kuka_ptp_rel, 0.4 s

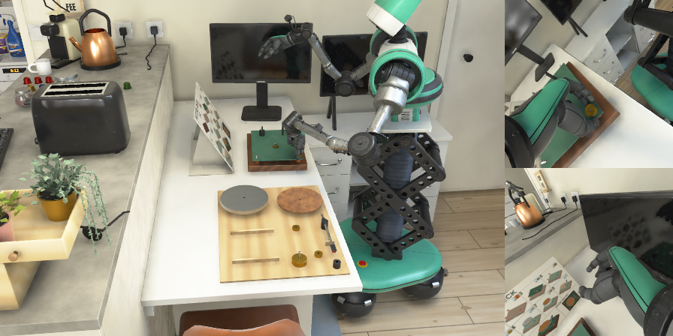R joints 42 16 -8 117 7 -91 79, 604 -199 382, 59 50 -64, 65 -76 1, 20, tips 14 23 124, 15 71 126, 7 44 74, -10 40 66, -22 39 59. L joints 27 49 -37 109 82 -72 -58, 390 138 71, 1 -1 -100, 4 100 -1, 36, tips 15 -22 124, 24 -72 125, 6 -74 125, -10 -41 60, -22 -39 55. Torso joints 265. Base. Camera 184 1952 1034, 19 -85 -49, -98 -21 -2

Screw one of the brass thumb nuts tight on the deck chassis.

R: PTP_REL {A1 -0.02, A2 0.01, A3 0.02, A4 0.07, A5 0.01, A6 -0.04, A7 0.00}
R: GRIP(19.8)
L: PTP_REL {A1 -8.74, A2 4.26, A3 3.57, A4 9.41, A5 -14.32, A6 12.52, A7 27.94}
L: GRIP(36.0)
L: SET_middle({middle_x 0.0, middle_y 1.1, middle_z 0.0})
L: SET_ring({ring_x 0.1, ring_y 0.7, ring_z 4.1})
L: SET_little({little_x 0.9, little_y 0.0, little_z 1.2})
